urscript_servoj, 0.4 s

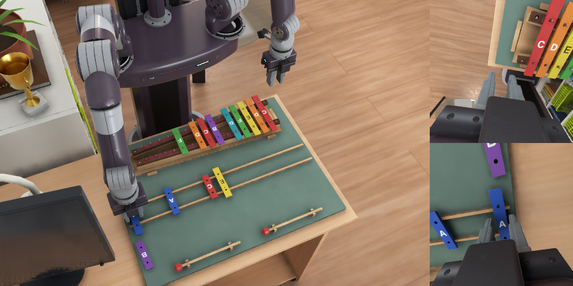R joints 13 42 24 83 1 31 -13, 485 -284 34, 0 1 -100, -1 -100 -1, 29. L joints 26 -5 41 128 0 16 -26, 253 280 116, 0 0 -100, 0 -100 0, 25. Torso joints 651. Base. Camera 1063 -299 1189, -51 23 -83, 40 92 1
servoj([0.2255, 0.7401, 0.4190, 1.4450, 0.0174, 0.5414, -0.2349]) # right
rq_move(177) # right
servoj([0.4483, -0.0926, 0.7154, 2.2421, 0.0068, 0.2811, -0.4515]) # left
rq_move(188) # left
set_torso([0.651])
set_base([0.000, 0.000, 0.0000])

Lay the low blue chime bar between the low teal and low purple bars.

servoj([0.2255, 0.7233, 0.4207, 1.4572, 0.0142, 0.5372, -0.2322]) # right
rq_move(255) # right
